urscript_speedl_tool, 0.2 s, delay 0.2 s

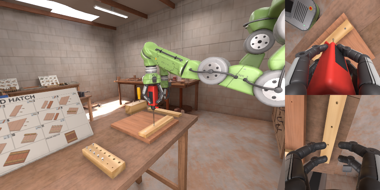R 158 256 981, 0 100 0, 46 0 89, 24, tips 18 -20 130, 18 20 131, -18 20 131, -18 -20 131. L 47 181 673, 3 100 1, -100 3 -7, 18, tips 20 16 144, 18 -18 145, -18 -17 145, -18 18 145. Base. Camera 364, -1 21 98, 100 6 0

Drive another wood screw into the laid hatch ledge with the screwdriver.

speedl(in_tool([0.000, 0.000, 0.000, 0.00, 0.00, 0.00]), a=5) # right
rq_move(206) # right
set_thumb([0.000, 0.000, 0.000]) # right
set_index([0.000, 0.000, 0.000]) # right
set_middle([0.000, 0.000, 0.000]) # right
set_ring([0.000, 0.000, 0.000]) # right
speedl(in_tool([0.000, 0.003, 0.014, 0.00, 0.00, 0.00]), a=5) # left
rq_move(248) # left
set_thumb([0.000, 0.000, 0.000]) # left
set_index([0.000, 0.000, 0.000]) # left
set_middle([0.000, 0.000, 0.000]) # left
set_ring([0.000, 0.000, 0.000]) # left
set_base([0.000, 0.000, 0.00])
